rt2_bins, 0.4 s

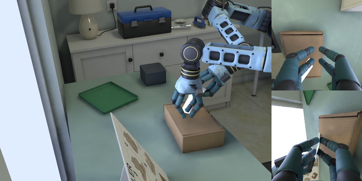R 540 15 154, 82 -5 -57, -57 3 -82, 0, tips 19 -1 129, 19 13 129, -19 5 131, -19 -7 131. L 621 103 134, 8 -1 -100, 99 -6 8, 10, tips 19 13 131, 19 -13 131, -19 -13 131, -19 13 131. Base. Camera 968 875 661, -20 -87 -46, -97 25 -6

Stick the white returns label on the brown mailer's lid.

0 128 130 128 127 128 128 255 128 128 128 128 128 128 128 128 128 128 128 128 128 128 128 128 128 128 232 128 128 128 128 128 128 128 128 128 128 128 128 128 128 128
